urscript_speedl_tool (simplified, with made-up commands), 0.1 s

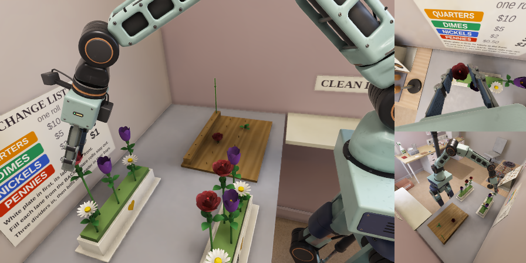R -321 331 445, -50 87 0, -6 -4 100, 45. Base. Camera 615, -4 54 84, 100 8 0

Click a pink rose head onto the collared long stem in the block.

speedl(in_tool([-0.010, -0.003, 0.020, 0.00, 0.00, 0.00]), a=5)
rq_move(212)
set_base([0.000, 0.000, 0.00])
